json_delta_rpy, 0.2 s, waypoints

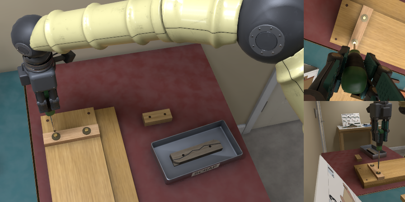R 845 95 245, 1 0 -100, -94 35 -1, 28. Base. Camera 274 316 1099, 39 -41 -82, -64 -77 8

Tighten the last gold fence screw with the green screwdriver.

{"arm": {"position": {"x": 1.0, "y": -0.7, "z": -1.4}, "rotation": {"roll": -0.2, "pitch": 0.3, "yaw": 26.9}, "grip": 0.16}, "base": {"forward": -0.1, "left": 0.0, "turn_left": 0.0}}
